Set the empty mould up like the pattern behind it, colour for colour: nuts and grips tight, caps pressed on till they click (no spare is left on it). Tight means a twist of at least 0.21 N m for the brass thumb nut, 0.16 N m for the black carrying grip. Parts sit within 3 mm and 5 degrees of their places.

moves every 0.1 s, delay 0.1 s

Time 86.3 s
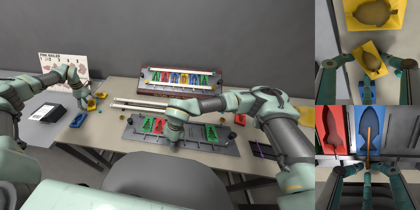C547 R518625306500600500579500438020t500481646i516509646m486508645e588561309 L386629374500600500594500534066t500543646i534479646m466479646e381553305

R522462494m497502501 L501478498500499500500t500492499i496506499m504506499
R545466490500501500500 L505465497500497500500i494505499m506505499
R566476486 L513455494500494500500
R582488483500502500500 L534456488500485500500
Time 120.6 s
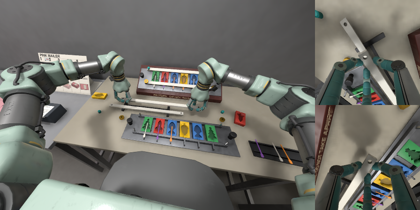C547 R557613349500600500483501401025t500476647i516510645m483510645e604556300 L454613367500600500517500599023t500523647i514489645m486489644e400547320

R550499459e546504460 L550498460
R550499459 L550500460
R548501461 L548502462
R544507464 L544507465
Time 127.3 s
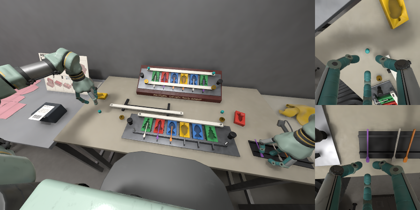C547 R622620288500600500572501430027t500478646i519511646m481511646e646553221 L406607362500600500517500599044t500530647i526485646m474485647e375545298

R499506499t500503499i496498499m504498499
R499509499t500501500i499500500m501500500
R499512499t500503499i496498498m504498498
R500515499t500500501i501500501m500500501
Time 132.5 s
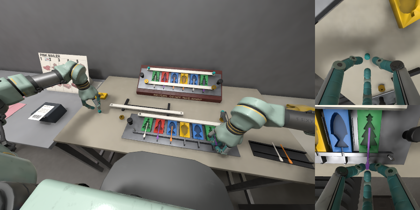C547 R569619298500600500578500437009t500487646i511506647m490506644e633556270 L406620361500600500517500599027t500521647i519489647m482489646e375551299

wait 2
R501500498500499500500 L500511499
R502503498500497500500 L500522498
R502510497 L500528498
R502516498 L501524498
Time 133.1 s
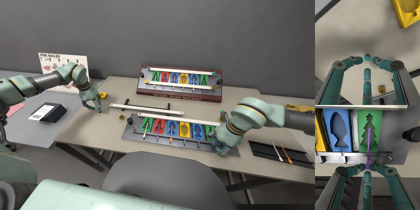C547 R569619298500600500579500438010t500487646i511506647m489507644e634556270 L406623361500600500517500599027t500521647i519489647m482489646e375552299

R501519498 L501515499
R501518499
R500512499
hold
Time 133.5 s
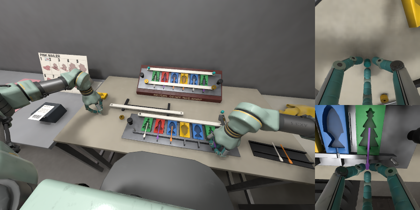C547 R570624298500600500580500439010t500487646i511506647m489507644e634560269 L406630361500600500517500599027t500521647i519489647m482489646e376555299

R500502498
hold
hold
hold
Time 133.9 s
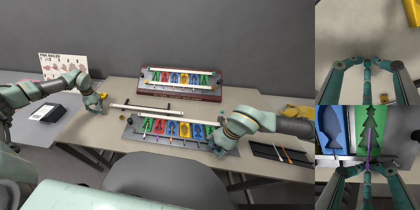C547 R569626298500600500580500439010t500487646i511506647m489507644e633561269 L406630361500600500517500599027t500521647i519489647m482489646e376555299

hold
hold
L501497498
hold
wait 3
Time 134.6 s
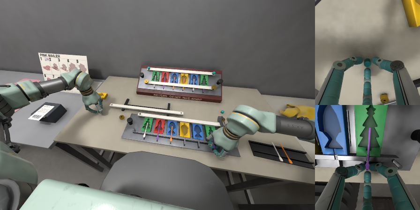C547 R569626298500600500580500439010t500487646i511506647m489507644e633561269 L406629361500600500517500599027t500521647i519489647m482489646e376555299

R501498499t500502499i498497499m499500500 L500499499t500494500i493504500m507504500
Rt500499500i499500500m500499500 L500500499i491505500m509505500
Rt500498500i501501500m499501500 Lt500494500i495503500m504503500
R500498499t500497500i503501500m498502500 Lt500494500i495503500m504503500
Rt500497500i504502500m496503500 L501499499t500496498i495503497m504503497
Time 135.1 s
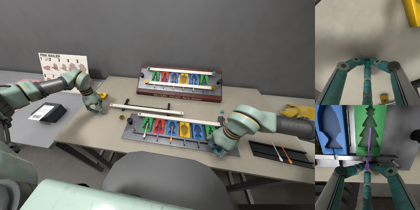C547 R570626298500600500580500439012t500485646i511507647m488507644e634561269 L406630361500600500517500599015t500516647i513492647m487492647e375555299

R500497500t500495500i507504500m494503501 L501498499t500495497i493504496m507504496
R500490500m496502501 L501492499
R502481499t500497501i504502500m497502502 L501483499m506503497
R508469497 L501470499
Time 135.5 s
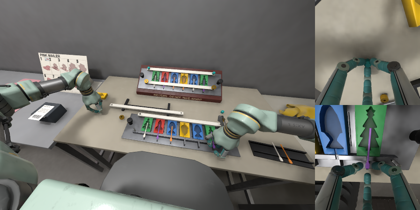C547 R570625298500600500580500439024t500480646i518511647m483510645e634560269 L406629361500600500517500599014t500516647i512493647m488493647e376555299

R519462494500501500500t500499500 L505461497
R541466490500502500500m499500500 L520454495501501500500
R562476486500503500500 L539454492500503500500e509478510
R578487483500503500500 L558465490500505500500e516484519
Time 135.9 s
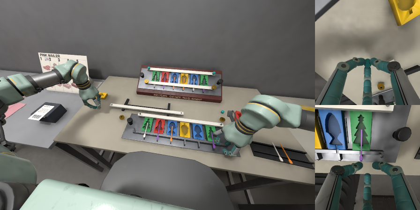C547 R577614296500600500579500439027t500479646i519511647m481511646e637554263 L409617360500600500518500598014t500516647i512493647m488493647e375551298

R585494482500503500500 L571478488500506500500e523487526
R586498481500503500500 L577490487500506500500e529496532
R586499481500504500500 L579497486500505500500e533498534
R585499481500504499500 L579498486500505500500
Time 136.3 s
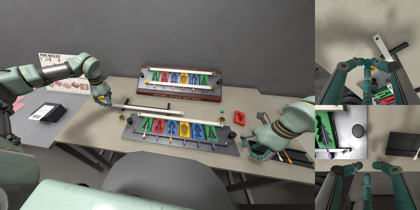C547 R603612291499600500577501436027t500478646i519511647m481511646e645551237 L431610357500600501524499597014t500516647i512493647m488493647e380546305

R585499481500504499500 L579500486500506500500
R585500481500503499500 L579499486500506500500
R583501481500503499500 L578500486499506499500
R572510483 L570505487499505499500
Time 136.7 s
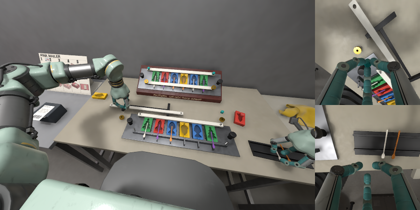C547 R631613285499600500574501432027t500478646i519511647m481511646e645552217 L457610353499600501530499595014t500516647i512493647m488493647e394546317

R556518487500502499500 L557510489500504499500
R534517492 L536509493500503499500
hold
R504502498
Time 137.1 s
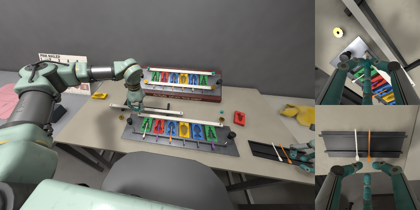C547 R649618281499600500572501431027t500478646i519511647m481511646e644552211 L474613350500600500534500594014t500516647i512493647m488493647e407548326

hold
hold
hold
hold
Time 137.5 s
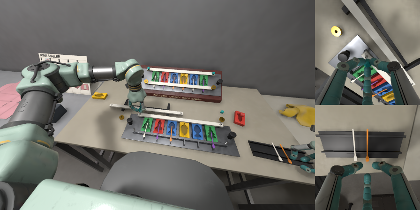C547 R650618281500600500572500431027t500478646i519511647m481511646e644552210 L475613350500600500535500594014t500516647i512493647m488493647e409548326

hold
R498498500 L498500500
R497497500
hold
L498499499
